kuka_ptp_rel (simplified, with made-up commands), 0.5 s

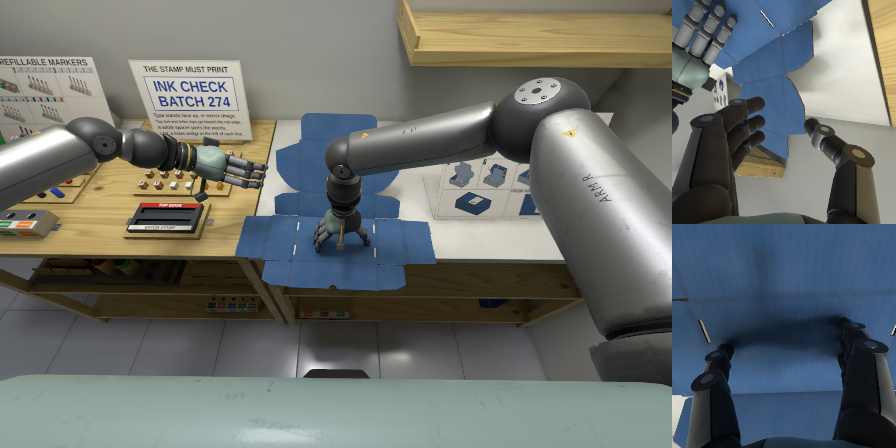R joints 93 6 -120 85 -60 5 80, 517 -10 22, 0 0 -100, 0 100 0, 126, tips 0 -71 146, 23 66 149, 0 74 147, -23 74 147. L joints 76 64 -87 96 -35 20 -4, 629 219 180, 36 -71 -61, 72 63 -30, 45, tips 0 33 145, 23 -30 147, 0 -30 147, -23 -30 146. Torso joints 754. Base. Head 1 55. Camera 128 4 669, 57 0 -82, 1 -100 0

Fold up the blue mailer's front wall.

R: PTP_REL {A1 0.86, A2 0.87, A3 0.21, A4 -2.17, A5 -0.66, A6 1.97, A7 -1.45}
R: SET_thumb({thumb_x 0.0, thumb_y -6.8, thumb_z -3.0})
R: SET_index({index_x 0.0, index_y 10.4, index_z -3.3})
L: PTP_REL {A1 5.84, A2 5.84, A3 -6.68, A4 17.74, A5 -17.28, A6 -17.87, A7 -9.08}
L: GRIP(45.2)
SET_torso({t1 7.6})
